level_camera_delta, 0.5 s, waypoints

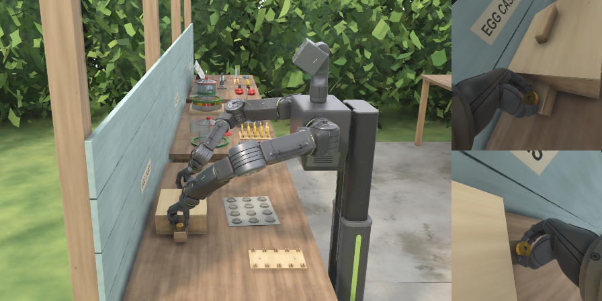R -175 819 1915, 0 100 0, -78 0 63, 27, tips 12 20 104, 20 59 105, 5 60 105, -8 33 53, -18 33 48. L -165 818 1580, 0 100 0, 80 0 -59, 28, tips 14 -18 104, 19 -58 105, 5 -60 105, -8 -33 53, -18 -33 49. Base. Camera 882, 0 32 95, 100 0 0

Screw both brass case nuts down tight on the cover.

R500500500500390499497t501503499i500500500m500500500r500500500l500500500 L500500501500392500499t500500500i500500500m500500500l500500500
